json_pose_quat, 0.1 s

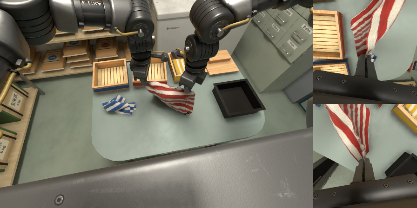R 425 -198 202, -1 0 -100, 73 -68 0, 3. L 509 -32 185, 0 0 -100, -95 32 0, 3. Camera 115 -12 684, 48 -9 -87, -18 -98 0
{"right": {"position": [0.425, -0.198, 0.202], "rotation": [0.001, 0.917, 0.399, -0.004], "gripper": 0.003}, "left": {"position": [0.509, -0.032, 0.185], "rotation": [0.000, 0.584, -0.812, -0.002], "gripper": 0.003}}

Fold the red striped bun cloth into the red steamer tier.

{"right": {"position": [0.441, -0.203, 0.211], "rotation": [0.001, 0.919, 0.394, -0.003], "gripper": 0.000}, "left": {"position": [0.512, -0.029, 0.196], "rotation": [0.000, 0.653, -0.757, -0.002], "gripper": 0.004}}
